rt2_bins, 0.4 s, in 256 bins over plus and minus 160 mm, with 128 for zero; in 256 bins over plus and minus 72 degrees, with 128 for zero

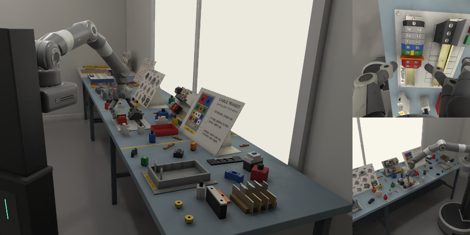R 753 93 65, 1 0 -100, 70 -72 0, 70, tips 0 -48 176, 30 123 159, 0 46 178, -30 123 158. Base. Camera -795 -907 608, 89 36 -29, 38 -92 3

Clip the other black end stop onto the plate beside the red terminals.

0 88 95 171 128 128 139 136 128 128 128 128 128 128 128 128 128 128 128 127 128 128 128
